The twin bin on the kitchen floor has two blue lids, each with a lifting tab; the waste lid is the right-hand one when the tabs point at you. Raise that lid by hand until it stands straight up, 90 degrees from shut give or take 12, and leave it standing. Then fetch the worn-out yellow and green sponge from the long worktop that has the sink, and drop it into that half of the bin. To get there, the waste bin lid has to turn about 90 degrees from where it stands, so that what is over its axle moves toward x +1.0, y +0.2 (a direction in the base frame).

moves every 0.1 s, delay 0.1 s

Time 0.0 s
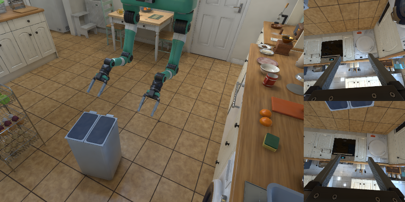C541 R407691484463554425590500456080e456670584 L496691440463554425590500456080e546670540

hold
B505499494
B517497479
B532493462
B543491449
B546490445
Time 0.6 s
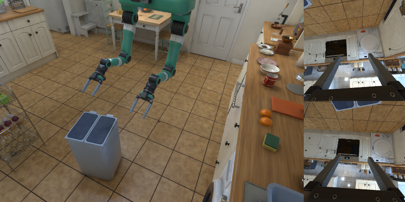C541 R394691486457554428586500449080e452670582 L480691434457554428586500449080e539670533

B542491450
B530494464
B514497483
hold
hold
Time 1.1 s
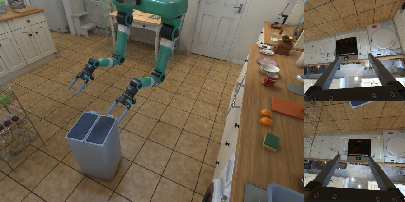C541 R371691489448554434578500438080e440670577 L449691427448554434579500438080e518670515

hold
hold
hold
R497502505503499508500 L506497495491500495500
R494505510506499516500 L513493489481499489500
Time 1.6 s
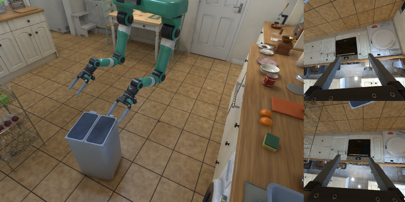C541 R372691490448554434579500438080e441670577 L450691427448554434579500438080e519670515

R492507517509497526500 L520488486470500482500
R492506522512496533500 L524482484463501476500
R493505526514494538500 L526478486459502473500
R495504528516492540500 L526475489457504470500
R497503528517490540500 L525474492457506469500
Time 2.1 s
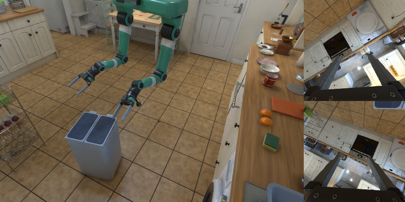C541 R368693497432539438573540445080e446673583 L459685421460532414571452448080e522672520

R499502529517489540500 L524473494458508468500
R502502530516488539500 L523472497458510470500
R506502531514487539500 L524471499459512472500
R509501533513487538500 L525470503459513473500
R511499535512488538500 L526469506459513473500
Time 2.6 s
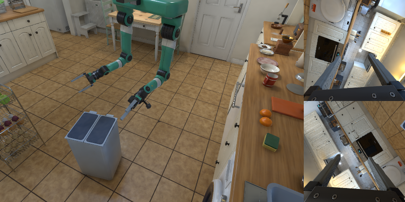C541 R368694508427517433549581468080e454674594 L468675419456500410539410481080e529674526

R512499535514489538500 L526469507460512470500
R512499535517490538500 L524472507461510467500
R513501532520491538500 L520477506463508463500
R514503529522491537500 L518481505466507461500
R513505526524491536500 L517484503468507459500
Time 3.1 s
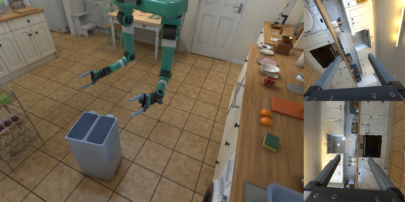C541 R374694523437495423497600496080e461674599 L478663422434477428493407536080e532674526

R513507525525490535500 L518487500471506457500
R512508525526489533500 L519489498473506455500
R511510525527488532500 L520491497475506454500
R511511526529487531500 L522492497477505453500
R510513527530487530500 L524493496478505452500
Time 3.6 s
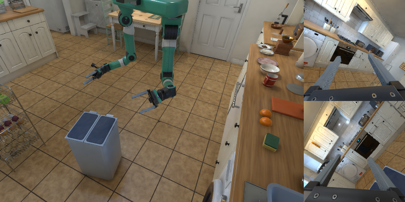C541 R379697534451498413449582527080e463674598 L486657422419497441451448570080e535673519

R509514530530485529500 L527492496480504451500
R508514533530484528500 L530491495481503451500
R508514536531483527500 L533489496482502450500
R509514539532482526500 L535488496483502450500
R508513541531481524500 L537485498485501451500
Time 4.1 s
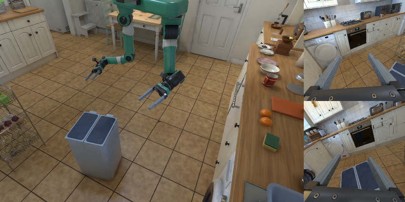C541 R383703547467521408417540539080e461674596 L497654420427534440440510579080e538669506

R508512542530481522500 L537483499488500454500
R507510539526484517500 L533482501491499462500
R506507533521487513500 L526484502493499471500
R503504521513492508500 L516489502496499482500
hold
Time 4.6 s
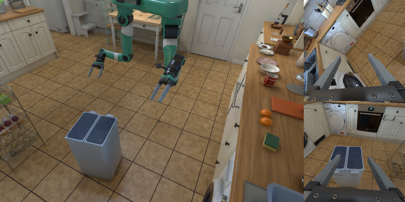C541 R387708562479547415403503526080e456674596 L511647420454558433458552574080e538662493

hold
hold
hold
R500500500 L500501500
R500503500 L500503500
R500507500e499508500 L500508500e500508500
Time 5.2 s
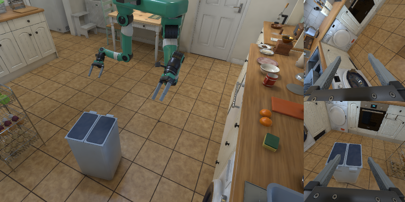C541 R387708564480550416403500524080e455674597 L512646420457560432460555573080e537661491

R500514500e499515500 L500514500e500514499
R500521500e499523500 L500521500e500522498
R500527500e499526500 L500527500e500526500
R500532500e499528500 L500533500e500530504
R500533500e499528500 L500533500e500531504
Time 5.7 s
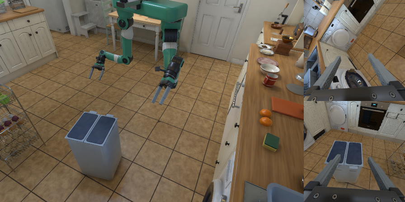C541 R387715564480550416403500524080e455680597 L512654420457560432460555573080e537667491

R500531500e499528500 L500531500e500530502
R500529500e499528500 L500529500e500528500
R500528500e499528500 L500528500e500528500
R500528500e499528500 L500529500e500528500
R500529500e499528500 L500529500e500528500
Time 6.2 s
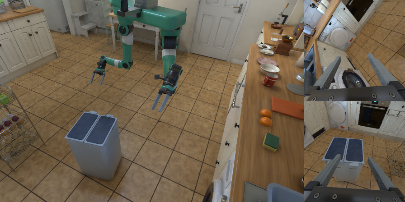C541 R387728564480550416403500524080e455692597 L512666420457560432460555573080e537679492

R500528500e499528500 L500528500e500528499
R500528500e499528500 L500527500e500528499
R500527500e500528500 L500527500e500528499
R500528500e500528500 L500528500e500528500
R500527500e500528500 L500528500e500528500
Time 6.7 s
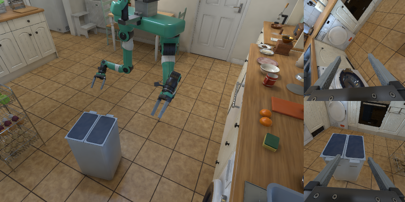C541 R387739564480550416403500524080e455703597 L512678420457560432460555573080e537691492

R500528500e499528500 L500528500e500528500
R500528500e499528500 L500528500e500528500
R500529500e499528500 L500528500e500528500
R500528500e500528500 L500527500e500527499
R500527500e500528500 L500527500e500527499
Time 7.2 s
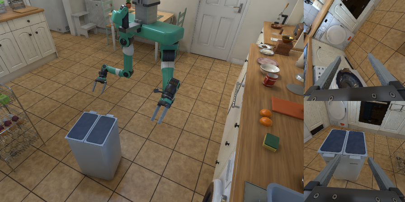C541 R387750564480550416403500524080e455715597 L512688420457560432460555573080e537702493

R500524500e500528500 L500524500e500525496
R501519500e500526500 L500519500e500522495
R501512500e500518500 L500512500e500515495
L500506500
hold
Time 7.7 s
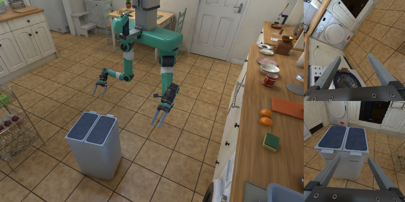C541 R387759564480550416403500524080e455725597 L512697420457560432460555573080e537712491

hold
hold
R497514494501499500460
R494529488501499500460
R491546481502499499460
R489557477503500499460
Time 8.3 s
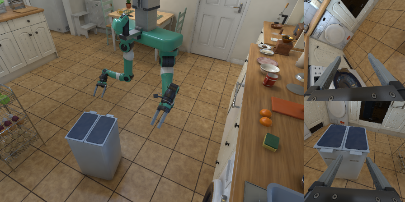C541 R386761563480550416403500523068e455726597 L512698420457560432460555573080e537712491

R488564475503501500467
R488565473504501500500
R488561470
R488553467
R488539463503500500500
